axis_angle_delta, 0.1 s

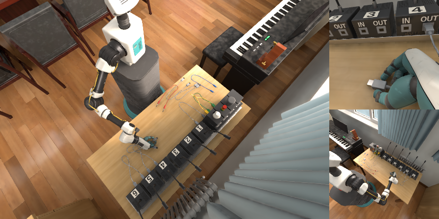R 470 -392 14, 24 67 -70, 94 -34 0, 10, tips 16 29 124, 15 65 125, 6 43 74, -10 40 66, -22 40 59. Base. Camera 650 -501 1199, -20 28 -94, 81 58 0

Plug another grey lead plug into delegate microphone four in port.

position: 0.0 0.0 -0.1; gripper: 0.5; thumb: -0.1 0.4 0.0; index: 0.0 -0.4 0.0; middle: 0.0 0.0 -0.1; ring: 0.0 0.0 0.0; little: 0.0 0.0 0.0
base: 0.0 0.0 0.0
